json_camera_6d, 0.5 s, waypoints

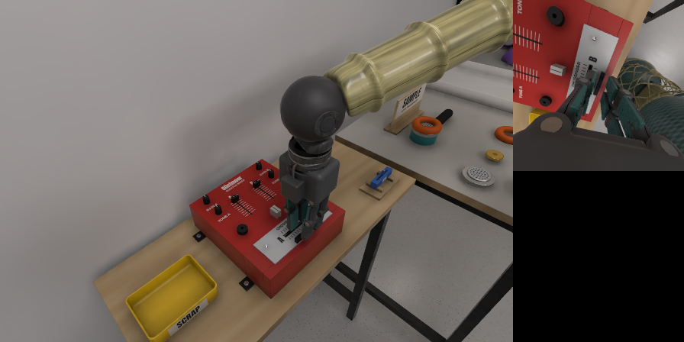R 88 90 573, 6 75 66, 72 43 -55, 20. Camera 564, -6 -75 -65
{"arm": {"position": [0.088, 0.090, 0.573], "rotation": [0.695, -0.505, 0.513, 0.717, 0.429, -0.550], "gripper": 0.020}}

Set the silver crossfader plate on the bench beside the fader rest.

{"arm": {"position": [0.089, 0.092, 0.572], "rotation": [0.724, -0.486, 0.489, 0.687, 0.447, -0.573], "gripper": 0.020}}
